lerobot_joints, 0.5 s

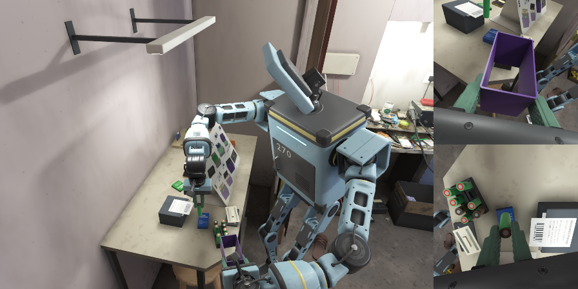R joints 109 18 -102 80 96 -77 1, 530 -67 169, 1 4 -100, 87 -50 -1, 17. L joints 81 38 -73 56 -46 87 -100, 531 207 144, -27 -83 -50, -95 32 -1, 59. Torso joints 487. Base. Camera 833 641 973, -40 -73 -55, -87 49 -1
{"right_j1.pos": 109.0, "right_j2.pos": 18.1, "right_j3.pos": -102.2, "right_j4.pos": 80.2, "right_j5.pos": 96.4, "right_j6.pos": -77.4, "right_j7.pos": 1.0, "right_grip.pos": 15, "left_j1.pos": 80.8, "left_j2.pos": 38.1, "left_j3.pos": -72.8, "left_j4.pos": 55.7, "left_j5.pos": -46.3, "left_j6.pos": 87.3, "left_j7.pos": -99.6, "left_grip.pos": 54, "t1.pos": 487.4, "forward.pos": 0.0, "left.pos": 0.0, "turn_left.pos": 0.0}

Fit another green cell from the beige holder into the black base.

{"right_j1.pos": 105.6, "right_j2.pos": 8.3, "right_j3.pos": -102.5, "right_j4.pos": 76.5, "right_j5.pos": 94.4, "right_j6.pos": -75.3, "right_j7.pos": -3.5, "right_grip.pos": 8, "left_j1.pos": 80.7, "left_j2.pos": 38.0, "left_j3.pos": -72.9, "left_j4.pos": 55.7, "left_j5.pos": -46.3, "left_j6.pos": 87.3, "left_j7.pos": -99.6, "left_grip.pos": 45, "t1.pos": 487.4, "forward.pos": 0.1, "left.pos": 0.0, "turn_left.pos": 0.0}
